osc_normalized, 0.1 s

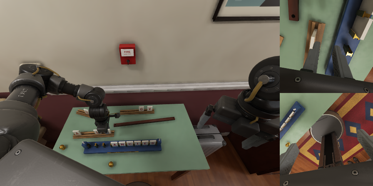R 362 -150 469, 0 0 -100, -18 -98 0, 110. L 376 335 124, 0 0 -100, -92 -39 0, 24. Head 20 45. Camera 145 29 788, 66 24 -71, 34 -94 0

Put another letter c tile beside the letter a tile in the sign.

[0.000, 0.000, 0.000, 0.000, 0.000, 0.000, -1.00, 0.028, 0.044, -0.044, 0.000, 0.000, 0.000, 0.56, 0.000, 0.000]
